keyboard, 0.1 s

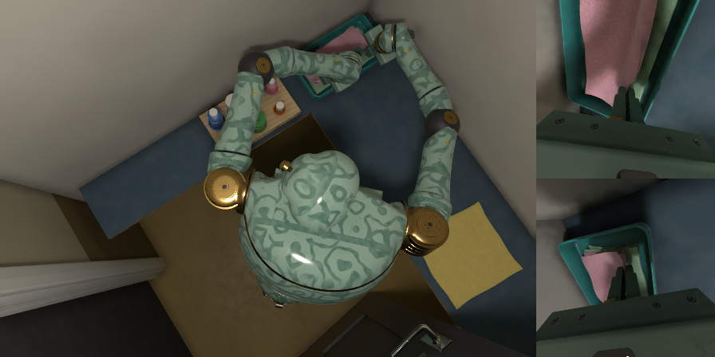R 341 1419 652, -16 96 24, 52 29 -80, 4. L 198 1421 563, -17 95 25, 52 30 -80, 4. Base. Camera 1472, 1 99 16, 100 -1 0

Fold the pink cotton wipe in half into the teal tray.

R> d1 f2 s2 z2 L> d1 f2 s2 k1 x4
